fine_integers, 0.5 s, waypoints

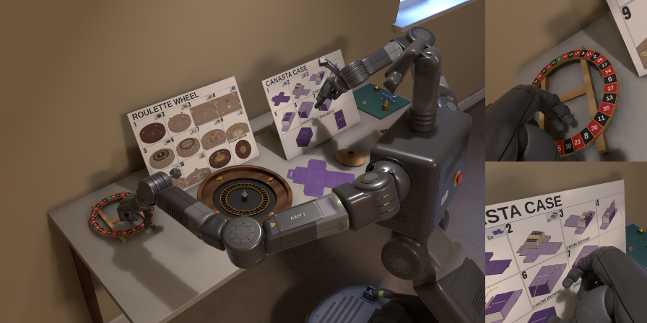R 459 -236 982, 42 20 -89, 42 -91 -1, 24, tips 16 19 125, 15 74 126, 6 43 74, -10 40 66, -22 39 60. L 653 456 813, 0 0 -100, -100 -5 0, 35, tips 15 -21 124, 24 -71 125, 6 -72 125, -10 -40 66, -21 -40 59. Base. Camera -211 1104 1824, 48 -64 -60, -80 -60 1
45851,-23586,98249,-28834,-6270,-7089,2441,1556,1942,12451,1543,7426,12578,579,4340,7427,-959,4038,6603,-2151,3872,5995,65311,45627,81338,22728,-21634,-25,3520,1506,-2142,12415,2359,-7128,12529,614,-7196,12515,-982,-3970,6604,-2107,-3951,5923,0,0,0

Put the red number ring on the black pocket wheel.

45810,-23572,98278,-28830,-6273,-7107,2429,1564,1932,12452,1530,7417,12574,620,4348,7401,-962,3961,6599,-2120,3869,5936,65422,45678,80248,22748,-21644,-13,3516,1522,-2137,12412,2354,-7122,12531,612,-7240,12533,-986,-3962,6603,-2165,-3958,5854,-10,-14,0
